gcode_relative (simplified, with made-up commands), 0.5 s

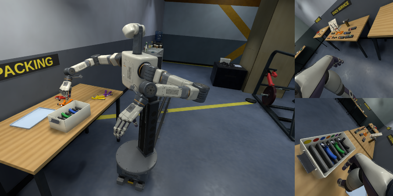R 527 -325 152, 2 -7 -100, 57 82 -5, 17, tips 15 24 125, 15 69 126, 7 43 74, -10 41 66, -22 39 60. L 399 480 303, 0 1 -100, -100 -8 0, 96, tips 15 12 123, 21 -106 124, 4 -106 125, -13 -107 122, -28 -104 102. Base. Camera 688 1000 767, -55 -71 -44, -81 58 7

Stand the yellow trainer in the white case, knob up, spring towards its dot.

T1 G91 G1 X-55.0 Y-60.0 Z-9.6 A4.5 B5.4 C-18.8 S16.7
